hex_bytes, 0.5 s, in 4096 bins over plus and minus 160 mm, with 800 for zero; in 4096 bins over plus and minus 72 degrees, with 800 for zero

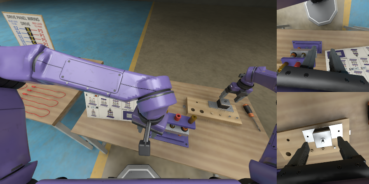R 598 563 416, 0 100 0, 97 0 -26, 80. L 33 382 138, 0 100 0, -92 0 40, 38. Base. Head 0 50. Camera 702, 0 77 64, 100 0 0

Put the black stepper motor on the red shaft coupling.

7F580990080080080026B800800800800800800980800800800800800
